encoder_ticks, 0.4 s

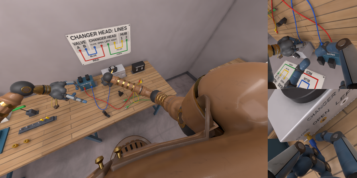R joints 31 37 -73 97 10 -81 -133, 798 -58 57, 59 1 -80, -80 -1 -59, 0, tips 0 27 137, 24 0 179, 0 -23 94, -24 0 179. L joints 70 71 -92 115 86 -61 -24, 665 207 211, 26 -56 -79, -32 72 -62, 26, tips 0 23 163, 146 0 158, 0 -22 163, -146 0 157. Torso joints 394. Base. Camera 103 -30 808, 52 -26 -81, -44 -90 0
2401,2474,1222,3152,2164,1127,531,0,0,27,137,24,0,179,0,-23,94,-24,0,179,2842,2855,1003,3354,3029,1357,1771,26,0,23,163,146,0,158,0,-22,163,-146,0,157,394,0,0,2048

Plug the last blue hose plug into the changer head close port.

2430,2443,1193,3183,2105,1142,545,0,0,35,123,25,0,179,0,-22,103,-25,0,179,2842,2855,1003,3355,3029,1357,1771,26,0,23,162,145,0,158,0,-23,162,-147,0,156,394,0,0,2048
